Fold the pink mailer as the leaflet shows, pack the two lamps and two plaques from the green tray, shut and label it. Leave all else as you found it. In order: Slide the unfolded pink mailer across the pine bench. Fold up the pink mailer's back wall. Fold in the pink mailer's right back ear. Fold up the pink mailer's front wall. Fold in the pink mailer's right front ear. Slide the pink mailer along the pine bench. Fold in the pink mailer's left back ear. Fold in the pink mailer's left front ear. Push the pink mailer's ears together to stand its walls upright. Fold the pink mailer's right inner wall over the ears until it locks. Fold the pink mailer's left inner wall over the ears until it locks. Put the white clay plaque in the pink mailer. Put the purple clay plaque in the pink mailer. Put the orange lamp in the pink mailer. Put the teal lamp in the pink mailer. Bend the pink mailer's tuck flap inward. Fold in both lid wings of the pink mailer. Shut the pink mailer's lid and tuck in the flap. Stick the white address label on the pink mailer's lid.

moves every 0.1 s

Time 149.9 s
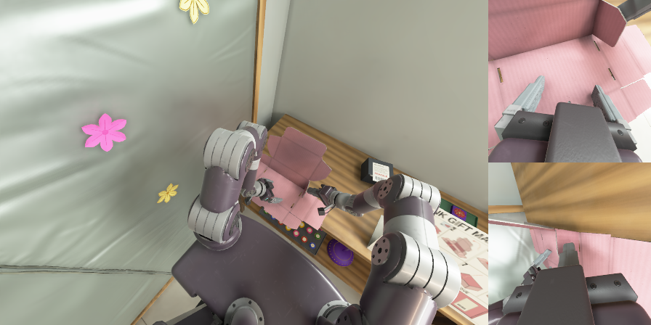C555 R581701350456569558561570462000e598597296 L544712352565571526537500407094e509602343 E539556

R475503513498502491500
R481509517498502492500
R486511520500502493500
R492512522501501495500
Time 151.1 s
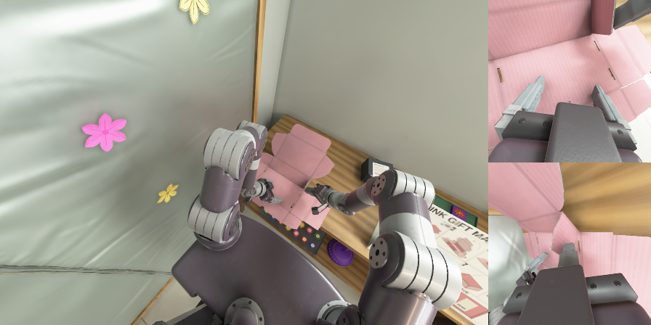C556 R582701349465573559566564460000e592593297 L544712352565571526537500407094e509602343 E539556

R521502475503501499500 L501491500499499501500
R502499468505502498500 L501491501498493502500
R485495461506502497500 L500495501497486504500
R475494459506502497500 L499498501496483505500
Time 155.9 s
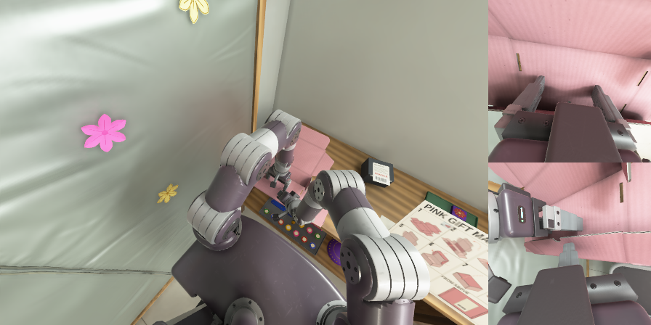C556 R548704347481571568573557462000e559595299 L546715364500600501579500439094e530592343 E539556

R494492487
R487488474
R488494464498500500500
R494501461497499501500
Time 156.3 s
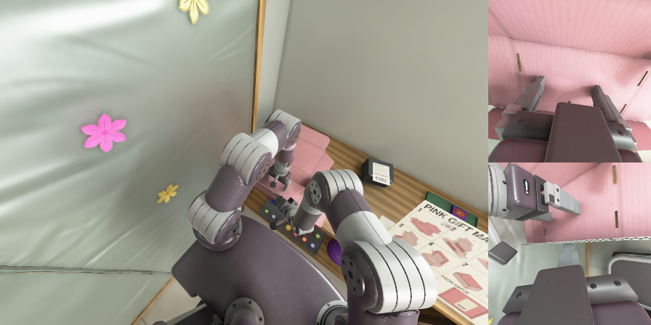C556 R544701337481571568573556461000e555591296 L546715364500600501579500439094e530592343 E539556

R503508460495499502500e506505501 Le500504500
R512511461494498503500
R521511465494498503500
R527510469494498504500
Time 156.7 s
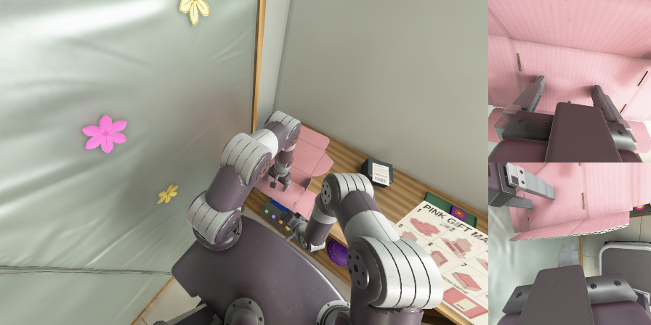C556 R551707319476576560572556458000e563595296 L546715364500600501579500439094e530593343 E539556

R528509471494498504500
R527508473495498504500
R516505483
hold
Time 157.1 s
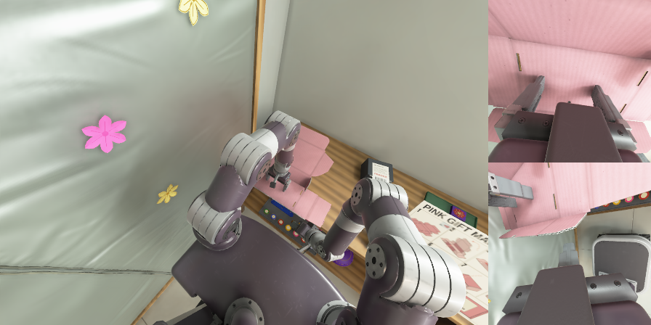C556 R560710311472578556570557456000e581598294 L545715364500600501579500439094e529593343 E539556

R500500499499500500500
hold
R500499500
R501498502
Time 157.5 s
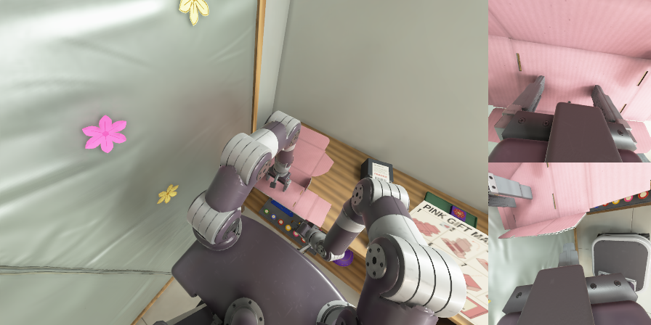C556 R560710310472579555570556456000e581597294 L545715364500600501579500439094e530593343 E539556

R510495509499498500500
R520492516499496501500
R525491520498496501500
R524491520498496502500
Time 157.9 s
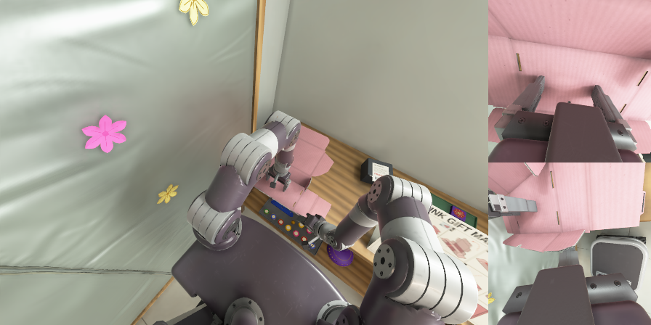C556 R567707317468579552571556458000e588593293 L545715364500600501579500439094e530593343 E539556

R518490524498497504500
R510489529497497506500
R499491530496497508500
R490493530497498508500
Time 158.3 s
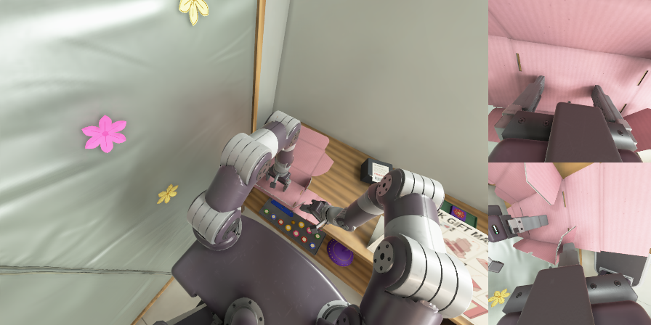C556 R571703330458578545568561458000e592589294 L545715364500600501579500439094e530593343 E539556

R485497525497498506500
R483502519497498504500
R480507513497499502500
R477510508497499501500
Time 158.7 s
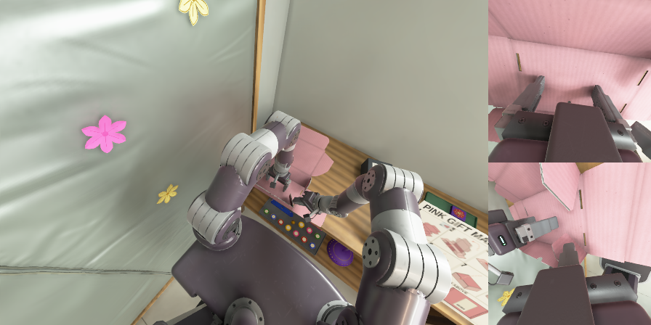C556 R562705337453578540566562457000e586592299 L545715364500600501579500439094e530593342 E539556

R474511501497499502500
R475510497497499502500
R484506496
R498500498501500500500
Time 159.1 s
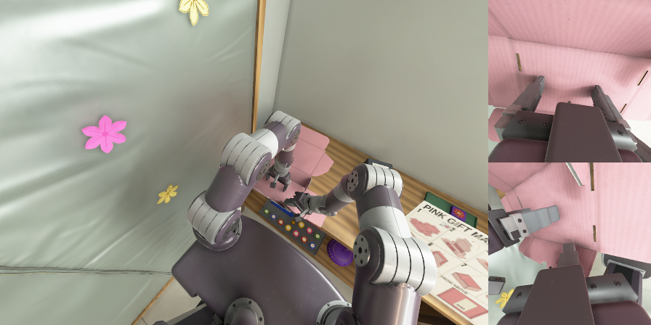C556 R555708337451579537565561455000e580595302 L546715364500600501579500439094e530593342 E539556

R519491500503501498500
R536484499505502496500
R536485490504502497500
R527490480502501498500 L498503497
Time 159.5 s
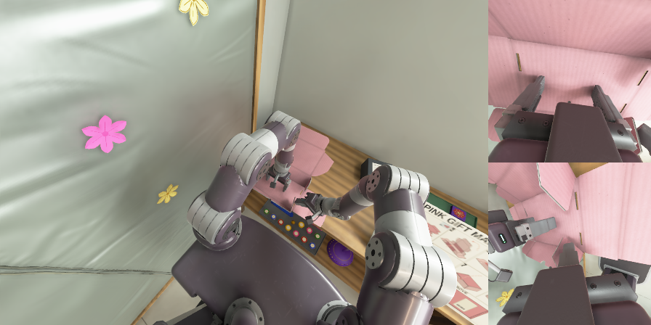C556 R568703334455578543566561457000e588590298 L545715364500600501579500439094e530593343 E539556

R519494473503500493500 L498495497
R514496470505499487500 L496486498499500500471
R509491481508499480500 L489484508499500497500
R506486494510498475500 L480488516498499493460
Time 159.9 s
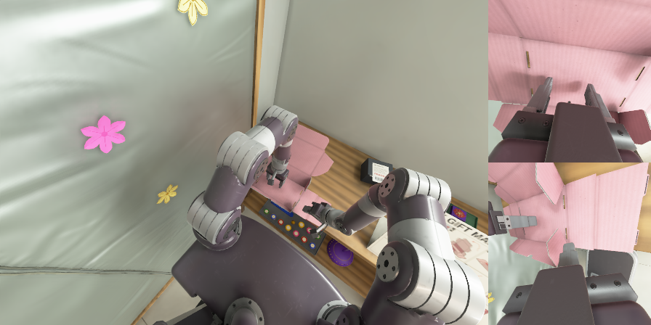C556 R573700326472582551579549464000e589585292 L541711365503600499579497439051e526589343 E539556

R503483504508495472500 L476492520497498491470
R501481509506493471500 L475493521497498492460
R499480513502489473500 L473494523498498493473
R496481516497485475511 L471496524499498495493
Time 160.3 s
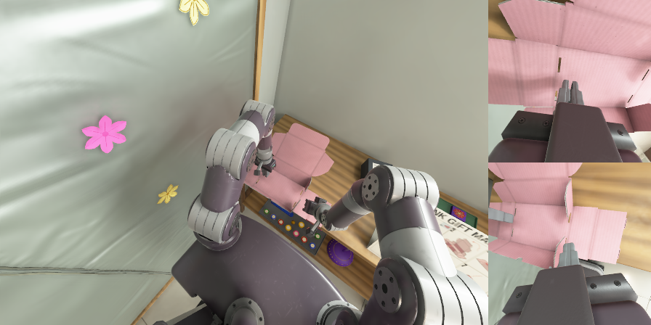C556 R574692330499584555597515479000e575576289 L530708375515599496580485442000e513588348 E539556

R493485519492481480500 L466504525500499502500
R490491519488479485517 L463510524501500508500
R490495518486477489500 L476508515501500508500
R491497516486478492500 L492503505
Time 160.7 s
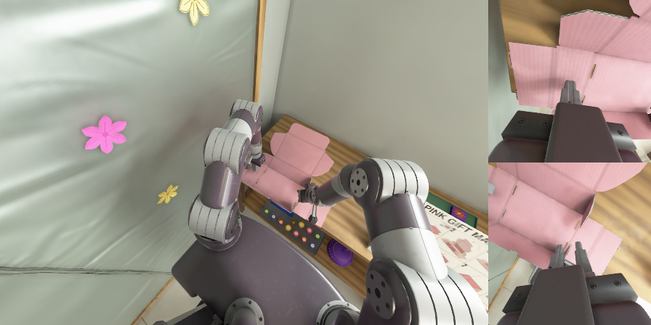C556 R570688338502592540599493511023e567571289 L518711383508600496582491443000e506592353 E539556

R495497509491486496500
hold
L500499498501500500500
R500499499500500500500 L500499498
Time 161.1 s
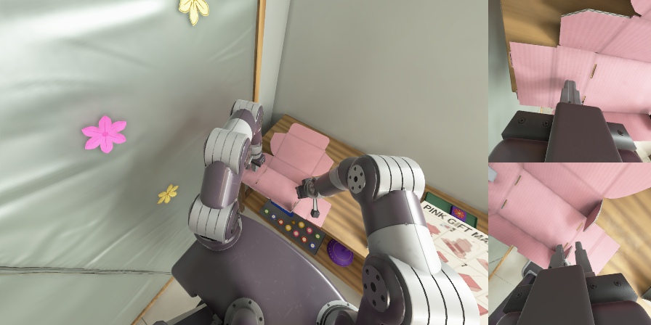C556 R569688340502594535598491519023e566571291 L518711383508600496582492443000e506592354 E539556

hold
hold
R499500499500499500513
R498499501498496499500
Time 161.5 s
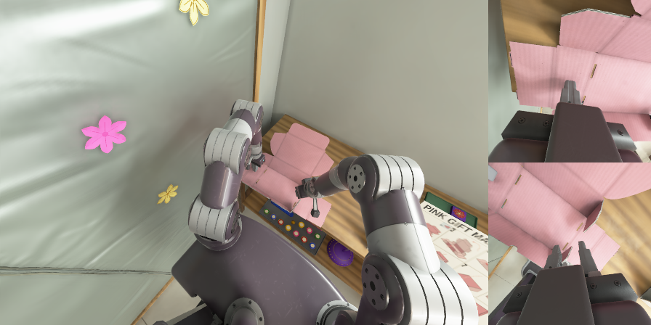C556 R569688340501594534598491520035e566571291 L518711383508600497582492443000e506592354 E539556

R497499504496494499500
R497499504496493498500
R499499504496493498500
R498499503495492499500
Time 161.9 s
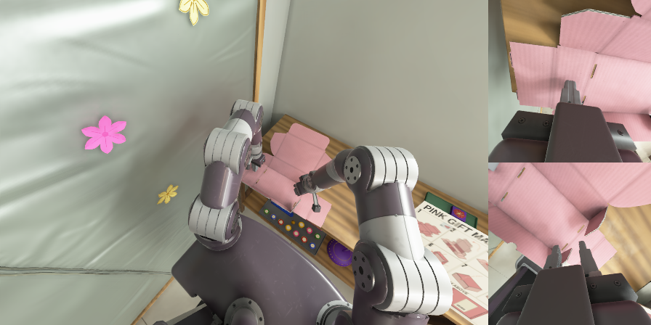C556 R568688342502596529595489530036e565570295 L518712383508600497582492443000e506592354 E539556

R495499504496492500500
R494498507494488499512
R493497513489481497500
R490500516487476497519
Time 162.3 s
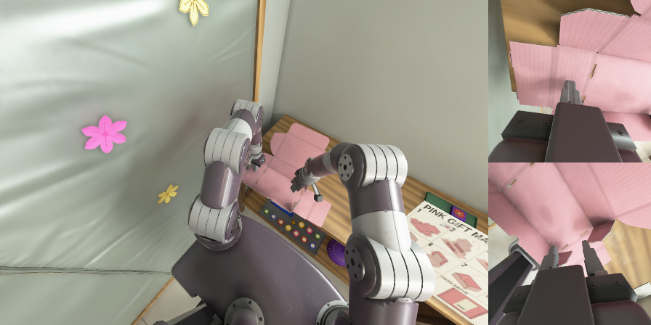C556 R565687347500599515584492554060e564572299 L518711383508600497582492443000e506592354 E539556

R487506516487474498500
R486518514490475499509
R486532511493478499500
R489544506496485499500
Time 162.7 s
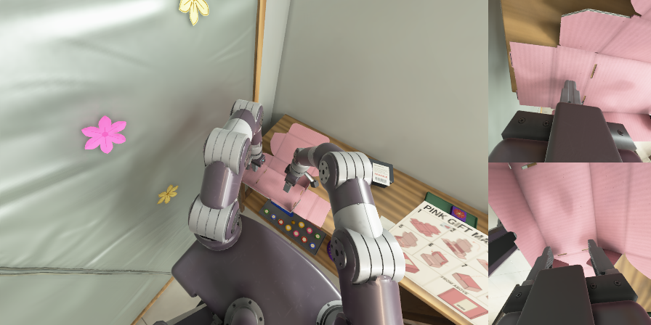C556 R559698353500600500560500580070e560587305 L518711383508600497582492443000e506592353 E539556

R495551502499493500500
R499541499
R501520498
hold
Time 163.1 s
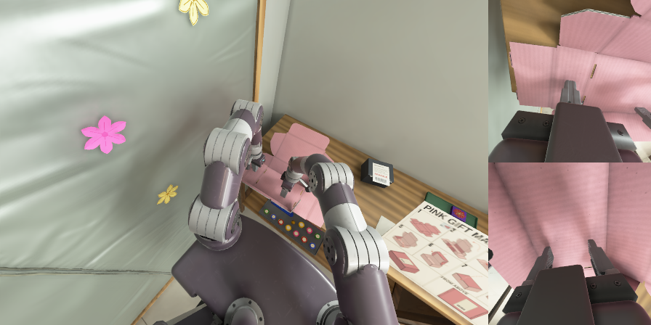C556 R558712353500600499557501582070e559602308 L518711383508600497582492443000e506592353 E539556

hold
hold
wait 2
L501498498
hold
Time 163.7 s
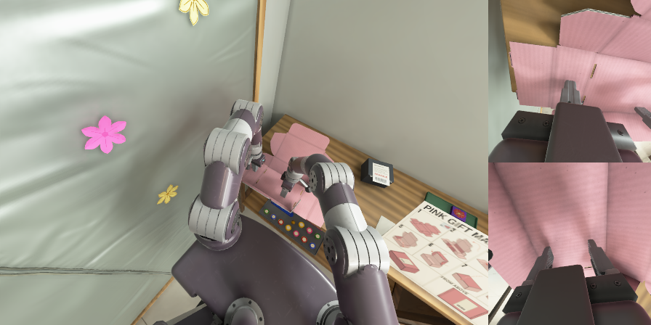C556 R558712354500600500557500582070e560602308 L518711382508600497582492443000e506591353 E539556

hold
hold
R499502499 L499503499
R499506499 L498507499
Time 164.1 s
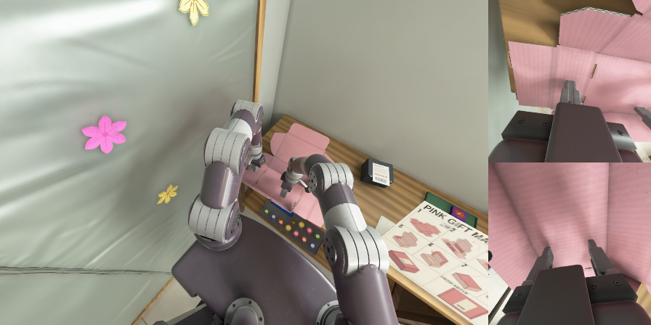C556 R558713354500600500557500582070e559602308 L518712383508600497582492443000e506592354 E539556

R499507500 L498508499
R499506499 L499507499
R502503497 L502503497
R505501493 L506500495
